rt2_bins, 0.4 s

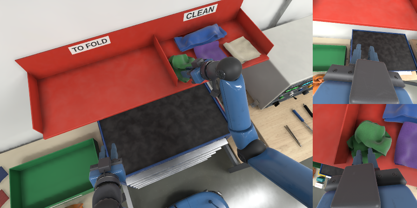R 717 -87 354, 63 23 -74, 35 -94 0, 20. L 526 296 357, 84 -12 -53, -14 -99 0, 24. Base. Camera 331 186 991, 42 -15 -90, -37 -93 -2

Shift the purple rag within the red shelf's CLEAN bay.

0 110 106 159 135 109 131 140 128 128 128 128 128 128 189 128 128 128
